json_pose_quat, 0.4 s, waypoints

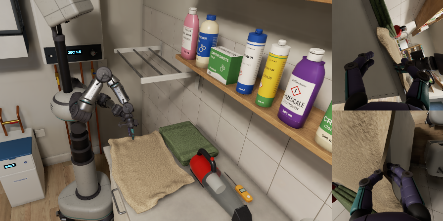R 264 -300 10, -1 -44 -90, 0 90 -44, 0, tips 0 -8 98, 8 4 98, -8 2 98. L 321 -176 23, 38 -92 -8, -43 -25 87, 45, tips 0 29 96, 8 -28 97, -8 -28 97. Camera -66 -1328 843, 40 76 -51, 90 -43 6
{"right": {"position": [0.264, -0.300, 0.010], "rotation": [0.003, 0.001, -0.974, 0.225], "gripper": 0.000, "thumb": [0.000, -0.008, 0.098], "index": [0.008, 0.004, 0.098], "middle": [-0.008, 0.002, 0.098]}, "left": {"position": [0.321, -0.176, 0.023], "rotation": [0.610, 0.733, -0.048, 0.298], "gripper": 0.045, "thumb": [0.000, 0.029, 0.096], "index": [0.008, -0.028, 0.097], "middle": [-0.008, -0.028, 0.097]}}

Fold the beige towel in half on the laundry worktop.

{"right": {"position": [0.263, -0.292, 0.013], "rotation": [0.001, 0.001, -0.982, 0.190], "thumb": [0.000, 0.018, 0.082], "index": [0.008, -0.014, 0.087], "middle": [-0.008, -0.016, 0.087]}, "left": {"rotation": [0.611, 0.732, -0.048, 0.299], "gripper": 0.046}}
